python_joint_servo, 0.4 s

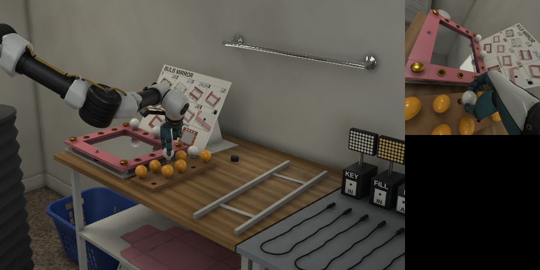R joints 0 61 82 87 -57 -46, 412 -529 86, 0 0 -100, 87 49 0, 28, tips 15 24 124, 24 66 125, 5 67 126, -10 41 57, -21 41 52. Torso joints 398. Base. Camera -1273 -1165 779, 90 27 -34, 29 -96 -1
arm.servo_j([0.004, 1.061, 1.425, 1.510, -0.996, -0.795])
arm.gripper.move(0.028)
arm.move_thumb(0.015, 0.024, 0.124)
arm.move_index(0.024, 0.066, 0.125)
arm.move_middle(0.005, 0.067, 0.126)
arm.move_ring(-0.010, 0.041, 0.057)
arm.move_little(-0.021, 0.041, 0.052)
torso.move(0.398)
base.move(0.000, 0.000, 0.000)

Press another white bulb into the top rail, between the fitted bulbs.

arm.servo_j([0.135, 1.039, 1.554, 1.355, -1.121, -0.547])
arm.gripper.move(0.013)
arm.move_thumb(0.018, 0.051, 0.115)
arm.move_index(0.022, 0.053, 0.121)
arm.move_middle(0.005, 0.052, 0.119)
arm.move_ring(-0.010, 0.042, 0.056)
arm.move_little(-0.021, 0.041, 0.051)
